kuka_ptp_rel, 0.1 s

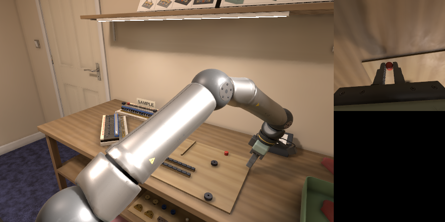R joints 16 58 -12 64 28 67 59, 665 -184 844, 2 28 -96, -100 8 1, 17. Torso joints 487. Base. Camera -75 -264 1343, 77 51 -38, 55 -84 0

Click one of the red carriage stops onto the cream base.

PTP_REL {A1 -6.81, A2 -0.91, A3 -4.97, A4 3.39, A5 -5.03, A6 -4.10, A7 5.62}
GRIP(0.2)
